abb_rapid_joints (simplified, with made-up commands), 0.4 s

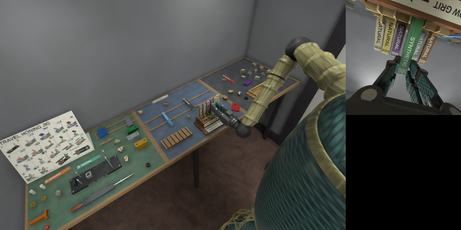R joints 88 48 33 123 -37 99 -45, 668 -291 168, 99 -11 5, 11 99 0, 24. Torso joints 826. Base. Camera 135 365 954, 60 -37 -71, -61 -78 -11
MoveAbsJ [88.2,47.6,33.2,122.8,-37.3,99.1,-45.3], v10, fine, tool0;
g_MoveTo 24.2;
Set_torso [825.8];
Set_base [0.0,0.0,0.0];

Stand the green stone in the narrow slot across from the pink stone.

MoveAbsJ [87.6,47.2,33.2,122.1,-36.8,98.7,-44.9], v30, fine, tool0;
g_MoveTo 16.3;
Set_base [0.1,0.0,0.0];
